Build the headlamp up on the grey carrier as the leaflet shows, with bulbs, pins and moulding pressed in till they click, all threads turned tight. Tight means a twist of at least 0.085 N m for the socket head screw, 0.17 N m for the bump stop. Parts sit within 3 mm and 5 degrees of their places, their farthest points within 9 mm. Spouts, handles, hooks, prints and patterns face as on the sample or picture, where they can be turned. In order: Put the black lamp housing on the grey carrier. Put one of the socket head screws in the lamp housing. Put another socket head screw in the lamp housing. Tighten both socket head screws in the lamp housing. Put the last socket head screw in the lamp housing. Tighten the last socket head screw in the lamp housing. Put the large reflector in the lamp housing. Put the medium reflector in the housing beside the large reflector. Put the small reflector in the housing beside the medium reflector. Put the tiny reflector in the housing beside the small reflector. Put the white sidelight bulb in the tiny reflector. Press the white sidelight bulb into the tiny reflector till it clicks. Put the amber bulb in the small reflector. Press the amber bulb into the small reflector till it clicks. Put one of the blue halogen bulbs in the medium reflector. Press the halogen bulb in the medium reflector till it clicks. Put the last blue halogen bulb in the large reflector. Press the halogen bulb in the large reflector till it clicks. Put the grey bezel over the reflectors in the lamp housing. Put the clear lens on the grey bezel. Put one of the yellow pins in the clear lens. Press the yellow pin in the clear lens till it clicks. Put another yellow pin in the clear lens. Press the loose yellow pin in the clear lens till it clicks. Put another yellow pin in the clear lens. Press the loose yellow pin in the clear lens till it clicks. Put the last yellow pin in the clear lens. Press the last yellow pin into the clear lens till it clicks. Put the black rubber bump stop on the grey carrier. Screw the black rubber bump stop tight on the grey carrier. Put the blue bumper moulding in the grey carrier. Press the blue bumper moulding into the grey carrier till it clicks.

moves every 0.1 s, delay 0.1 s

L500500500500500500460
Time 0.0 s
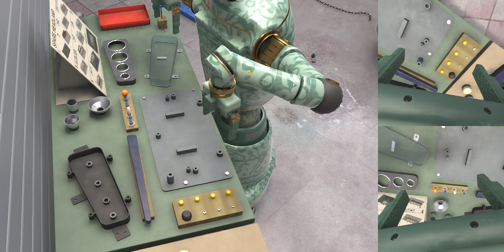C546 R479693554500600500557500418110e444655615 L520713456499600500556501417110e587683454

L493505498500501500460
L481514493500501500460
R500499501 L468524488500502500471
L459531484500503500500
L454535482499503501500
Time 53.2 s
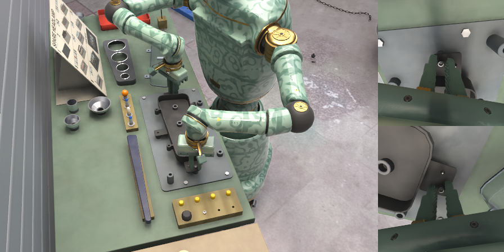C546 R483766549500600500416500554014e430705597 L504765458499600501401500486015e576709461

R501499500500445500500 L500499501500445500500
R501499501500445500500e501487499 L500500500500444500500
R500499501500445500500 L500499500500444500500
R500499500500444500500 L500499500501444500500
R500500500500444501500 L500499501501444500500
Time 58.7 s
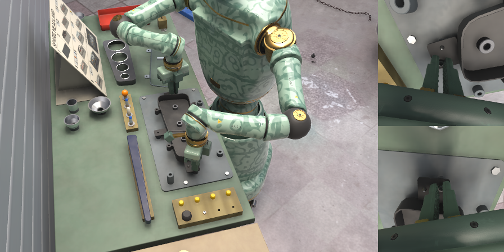C546 R484765549499600499589501545008e432724598 L504765458499600500536500593009e576718462

hold
L501500500500500500500
hold
hold
R500501501500499500510 L501500500500499500510
R500501501500499500506 L501500500500499500506
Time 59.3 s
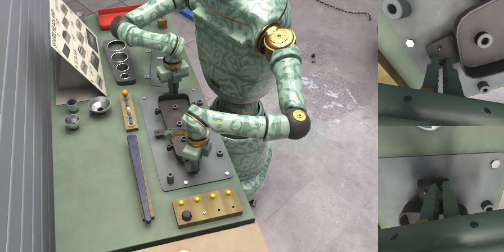C546 R484766549500600499590501543018e432725598 L504765458499600500539500592011e576718462

R500501500
hold
R501500500500497500500 L500500501500496500500
R501500500500480500500 L500500501500478500500
R500500500500461500500 L500500501500458500500
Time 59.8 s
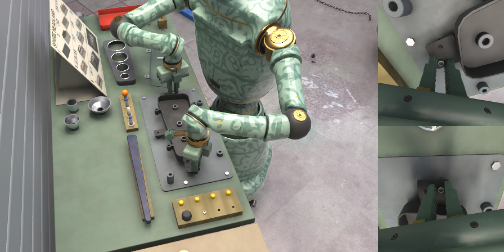C546 R484766549500600499585500553014e432724598 L504765458499600500527500596015e576718462

R500500500500451500500e496486499 L500500501500447500500
R500500500500449500500 L499500500500445499500
R500500501500448501500 L500499500500445500500
R499500501500448501500 L500499500499445500500
R500500501500449500500 L500499500499445500500
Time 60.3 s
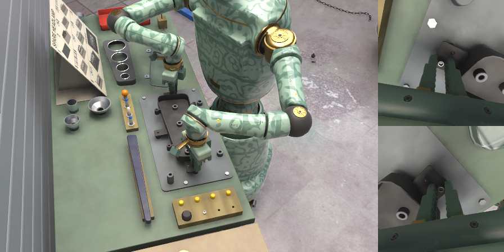C546 R484766549500600499510501599014e430715598 L504765458500600500436500577015e576714461

R500500500500449500500 L500500500500445500500e499489499
R499500500500450500500 L500500501500445500500
R499500500500449500500 L501499500500445500500
R500500500500449500500 L500499500500445500500
R500499500500449500500 L500500500500445500500
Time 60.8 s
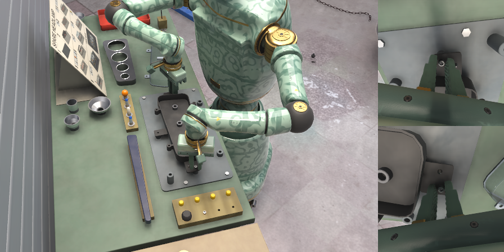C546 R484766549500600500427501569014e430706597 L504765458500600500401500488015e576709461

R500499501500449500500 L500500501500445500500
R500499500499449500500 L500499501500445500500
R501499500499449500500 L500499500500445500500
R501500500500449500500 L500499500500445500500
R500500501500449500500 L501500500500445500500
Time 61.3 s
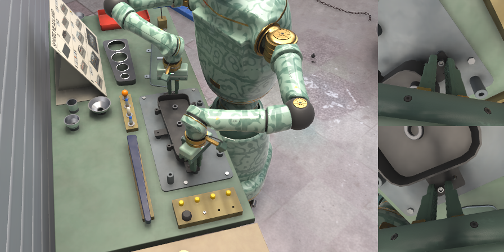C546 R484766549501600500401501484014e430698597 L504765458500600501456501410015e576706461

R500499500500449500500 L500500501500445500500e499489500
R500499500500449501500 L500500500500445500500
R501499500500449501500 L500499500500445500500
R500499501500449500500 L501499500500445500500
R500499501500449500500 L501499501500446500500
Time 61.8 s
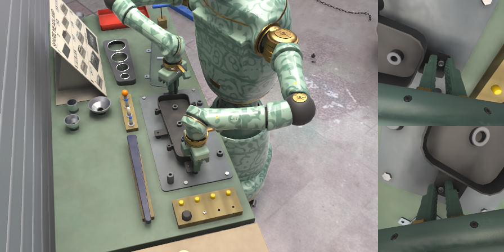C546 R484766549500600500453500412014e432691596 L504765458500600501551501414015e575701461

R500500501500449500500 L500499501500445500500
R501500500500449500500 L500500501500445500500
R500499500501449500500 L500499500500445500500
R500499500500449501500 L500499500500446500500
R500499501500449501500 L500499500500445500500
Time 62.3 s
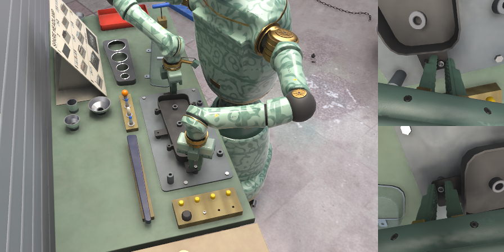C546 R484766549500600500542500409014e434685595 L504765458500600501600500495015e575698461

R501499501500452500500 L501500501500448500500e498490501
R500500500500470500500 L501499501500467500500
R500500500500488500500 L500499500500487500500
hold
hold
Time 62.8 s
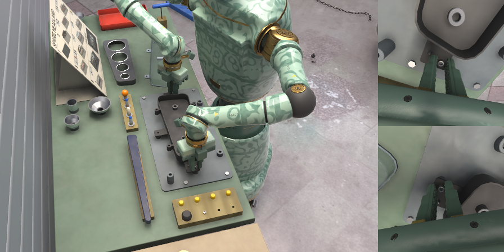C546 R484766549500600500578500437014e434683595 L504765458500600501590500543015e574695461

R501499500500500500486 L501499501499501500485
hold
L500500500500500500500
hold
R500499501500503500500 L500500500500503500500
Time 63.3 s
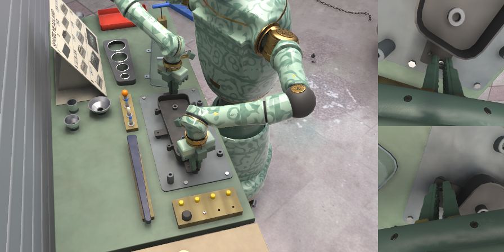C546 R484766549500600500578500438008e435683595 L504765458500600500590500543009e574695461

R500500500500519500500 L500500501500521500500
R500500500500536500500 L501500501500540500500
R501500500500545500500 L501500501500550500500
R501500500500547500500e496513501 L500500501501552500500
R501500500500547500500 L500500501501552500500
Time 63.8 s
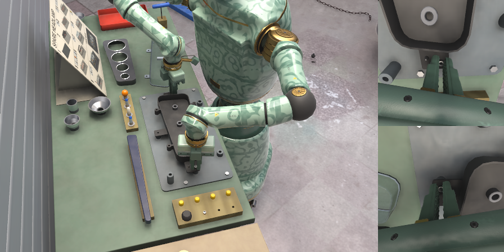C546 R484766549500600500529500404008e433686595 L504765458500600500598500479009e575698461

R501500500500547500500 L500500501501552501500
R501500500499547500500 L500500501500552501500
R501500500499547499500 L500500501500552501500
R501501500499547499500 L500500501501552500500
R501501500499547500500 L500500501501552500500
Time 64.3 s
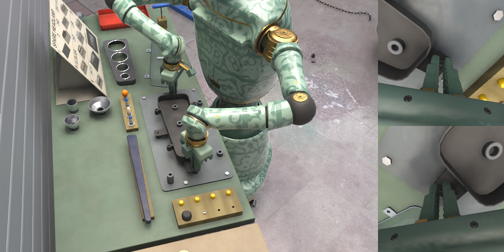C546 R484766549500600500448500415008e432692596 L504765458500600501540501409009e576702461

R501501500500547500500 L500500501501553500500
R501501500499547500500 L500500501501552501500
R501501500499547500500 L500500501501552501500e501504500
R501501500499547500500 L500500501500552501500
R501501500499547500500 L500500501500552500500
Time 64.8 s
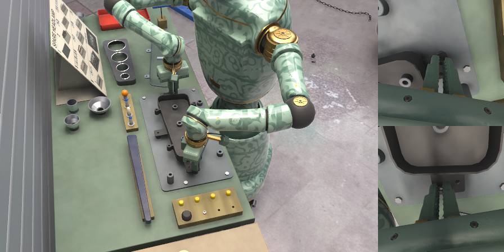C546 R484766549500600500401500483008e430698596 L504765458500600501450501413009e576705461

R500501500499547500500 L501500501500553500500
R500501500499546500500 L501500501500552500500
R500501500499547500500 L501500501501552500500
R500501500500547500500 L501500501501552500500
R500501500500547500500 L501500501501553500500
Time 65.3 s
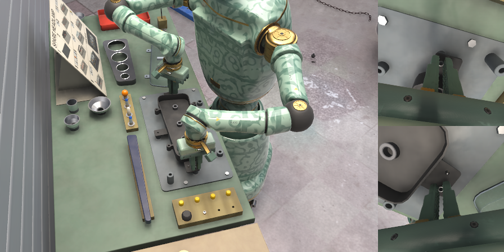C546 R484766549500600500422500562008e430705597 L504765458500600501401500488008e576709461

R500501500499547500500 L501500501501554500500
R500501500499547500500 L501500501501554500500
R500501500499547500500 L501500501501553500500
R500501500500546500500 L501500501500552500500
R500501500500540500500 L501500501500544500500
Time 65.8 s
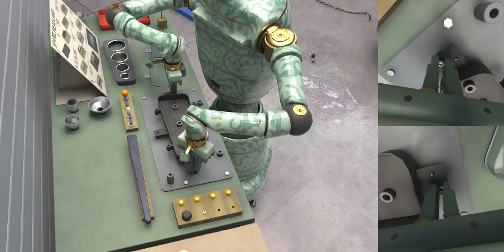C546 R484766549500600500494500600008e430713598 L504765458500600500432500574008e576714461

R500501500500534500500 L501500501500535500500
R500501500499530500500 L501500501500530500500
R500501500499529500500 L501500501500529500500e500501500
R500501500500529500500 L501500501500529500500
R500501500500530500500 L501500501501530500500
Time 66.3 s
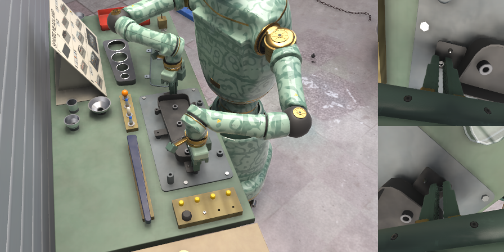C546 R484766549500600500548500588008e431718598 L504765458500600500483500598009e576715462

R501501500500530500500 L501500501501530500500
R501501500500527500500 L500500501500528500500
R501501500500518500500 L500500501500518500500
hold
hold
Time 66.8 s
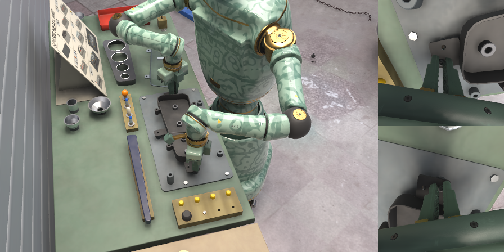C546 R484766549500600500576500565008e432722598 L504765458500600500519500598009e576717462

L500500501500501500500
R500501500500500500510 L500500501500501500510
R500501500500500500506 L500500501500501500506
hold
hold
R501501501500498500500 L500500500500498500500
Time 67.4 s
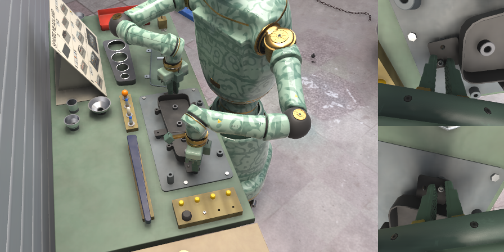C546 R484766549500600500577500564014e432722598 L504765458500600500520500598015e576717462

R501500501500489500500 L500500500500488500500
R500500501500479500500 L500500500500478500500
R500500501500474500500 L501500500500472500500
R500500501500474500500 L501500500500473500500
R501500501500483500500 L501500501500482500500
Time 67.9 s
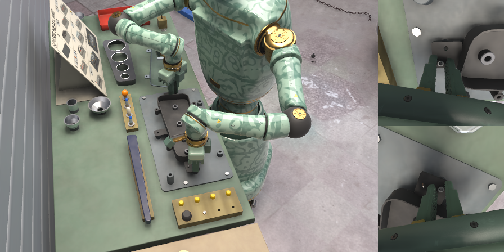C546 R484766549500600500555500583014e431718598 L504765458500600500489500599015e576716462

L501500500
R500500500
hold
hold
hold
R500500500500500500485 L500500500500500499486
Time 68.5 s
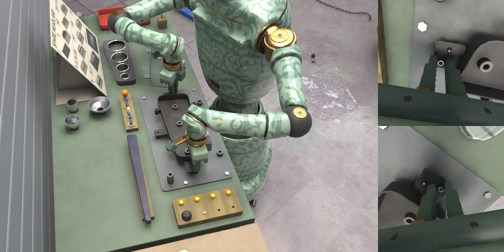C546 R484766549500600500546500589014e431718598 L504765458500600500478500598015e576716462

hold
L500500501
hold
hold
hold
hold
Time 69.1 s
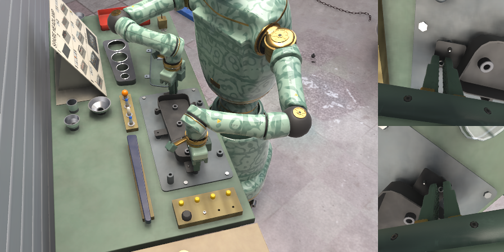C546 R484766549500600500546500589008e431718598 L504765458501600500478500598008e576715462

hold
R500500500499505500500 L500500501500505500500
R500500500499514500500 L499500500500515500500
R500500500500522500500 L499500500500522500500
R500500501500525500500 L499500500500525500500
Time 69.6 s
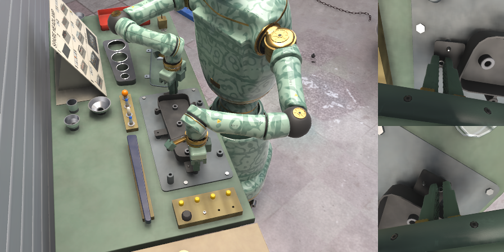C546 R484766549500600500560500580008e431719598 L504765458501600500494500600009e576716462

R500500501500525500500 L500500500500526500500
R500500501500525500500 L500500500500526500500
R501500500500520500500 L500500500500520500500
R501500500500510500500 L500500500500510500500
hold
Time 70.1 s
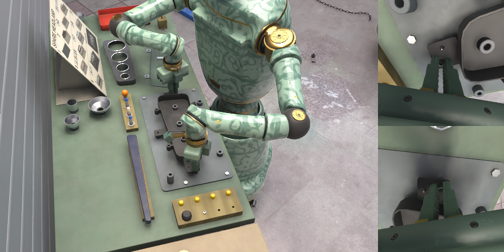C546 R484766549500600499584500555008e432723598 L504765458501600500528500596009e575718462

hold
R501500500500500500510 L500500500500500500510
R501500500500500500506 L500500500500500500506
hold
hold
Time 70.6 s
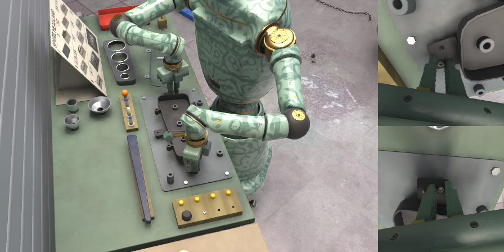C546 R484766549500600500584500554014e432723598 L504765458501600500530500596015e575718462

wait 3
R500500500500498500500 L500500500500499500500
R500500500500488500500e500500500 L500500500500489500500
R500500500500477500500 L500500500500479500500
R500500501500471500500 L501500500500474500500
R500500501500471500500 L501500500500475500500
R500500500500481500500 L501500500500484500500
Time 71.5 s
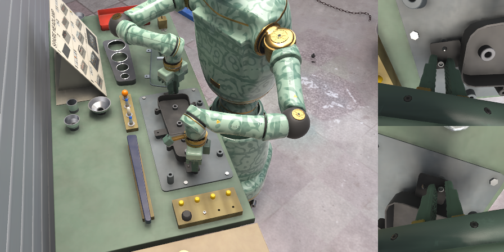C546 R484766549500600499562500578014e431720598 L504765458500600501501499600015e575717462

L501500500500494500500
hold
hold
R500500501500500500485 L500500501500500500485
hold
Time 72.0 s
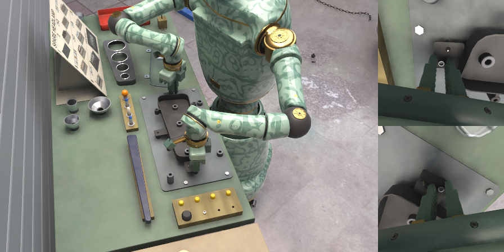C546 R484766549500600500553500585008e431719598 L504765458500600501491499600009e576716462

hold
hold
R500500500500503500500 L500500500500503500500
R500500501500509500500 L500500500500509500500
R500500501500513500500 L500500500500513500500
R500500501500515500500 L500500501500515500500
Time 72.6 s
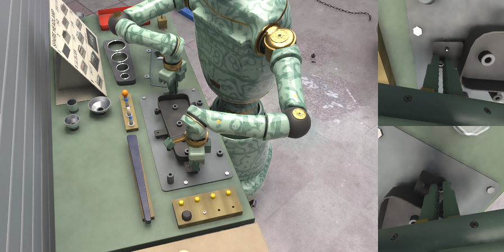C546 R484766549500600500561500579008e431720598 L504765458500600501501499600008e575717462

R500500501500516500500 L500500501500515500500
R500500501500516500500 L500500501500516500500
R500500501500515500500 L500500501500515500500
R500500501500515500500 L500500501500515500500
R500500501500515500500 L500500501500515500500
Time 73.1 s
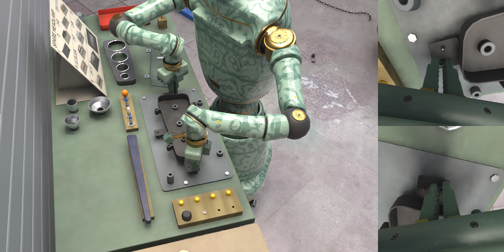C546 R484766549500600500578500563008e432722598 L504765458501600500524500597008e575718462

R501500501500516500500 L500500501500516500500
R501500501500513500500 L500500501501513501500
hold
hold
hold
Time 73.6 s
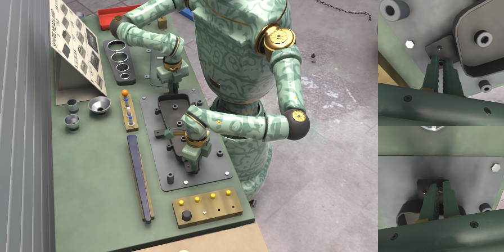C546 R483766549500600500588500547008e432724598 L504765458500600501542499591009e575719462

L500500501500501500510
L500500501500501500506
hold
L500500500500500500500
L500500500500490500500
L500500500500473500500
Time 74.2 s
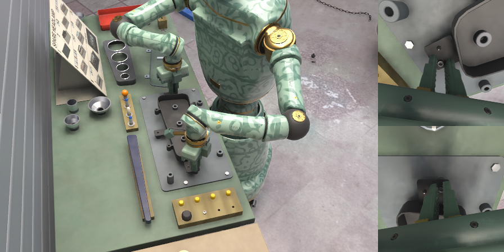C546 R483766549500600500588500547008e432724598 L504765458500600501542499591015e575719462

L501500500499460500500
L502500499499456499500
L501500500500456500500
L500500500500456500500e501489498
L500500500500456500500
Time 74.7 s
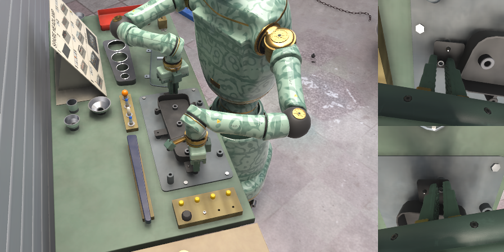C546 R483766549500600500588500547008e432724598 L504765458500600500471500596015e576715461

L501500500500456500500
L501500500500465500500
L501500500500482499500
hold
hold
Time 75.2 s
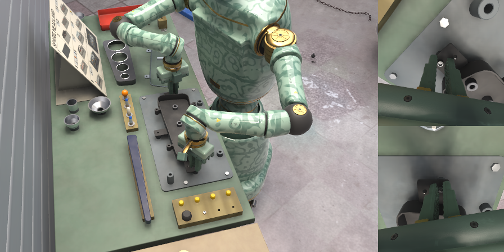C546 R483766549500600500588500547008e432725598 L504765458500600501425500566015e576712461

L501500500499501500485
hold
hold
hold
L501500501500501500500
L501500501500506500500
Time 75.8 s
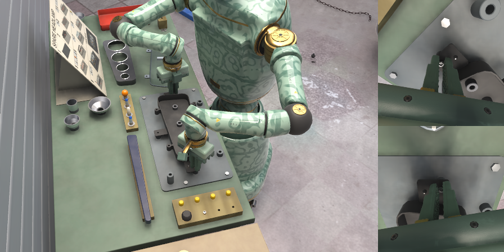C546 R483766549500600500588500547008e432725598 L504765458501600500425500566008e576712461

L502500501501512500500
L502500501501516500500
L502500501500516500500
L501500501500516500500
L501500501500516500500
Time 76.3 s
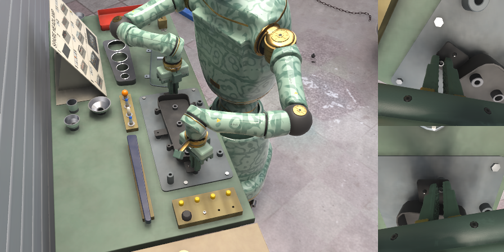C546 R483766549500600500588500547008e432725598 L504765458500600500441500581009e576713461

L501500500500516500500
L501500500500516500500
L501500500500516500500
L501500500500515500500
L501500500500510500500
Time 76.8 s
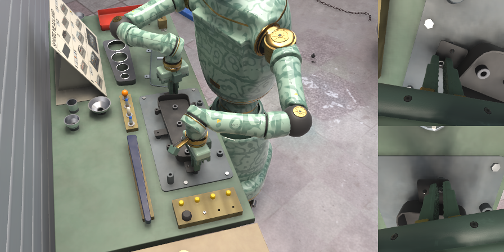C546 R483766549500600500588500547008e432725598 L504765458500600501465500594009e576715461

hold
hold
R501500500500500500510 L501500500500500500510
R501500500500500500507 L501500500500500500506
hold
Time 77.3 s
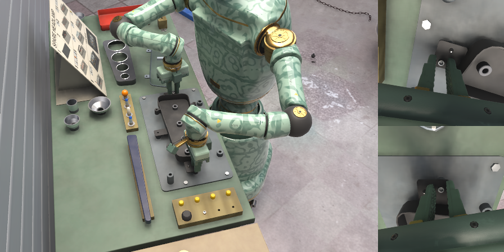C546 R484766549500600500588500547017e432725598 L504765458500600501468500595018e576715461

R500500500 L500500501
R500498500 L500499501
R500489500 L500494501
R500477501500499500500 L500488500
R500460501500495500500 L501482499500497500500
R499447502500491500500 L502479497500493500500
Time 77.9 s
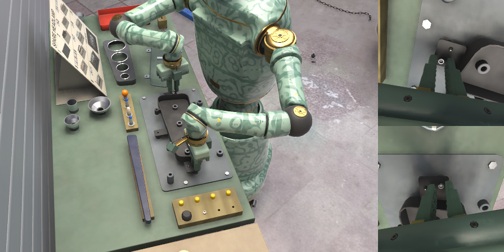C546 R483759549500600500588500548015e431718597 L504762458500600501468499595015e576713461

R493441507500488500500 L503480486500488500500
R483444514500487500500 L504483475500484500500
R468460525501487500500 L504490466500482500500
R456478536501487500500 L505496462499481500500
R449491542500487500500 L505499459499481500500
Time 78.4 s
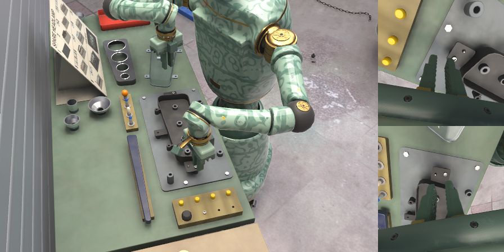C546 R474734557500600500575500566015e424700610 L506754447500600501445499583015e576709461

R447497543500487500500 L505499459499481500500
R447500543501487500500 L506500459499480500500
R447501543501487501500 L506501460499480501500
R447501543501487501500 L505503463499482501500
R449501542501487501500 L505505467499484500500
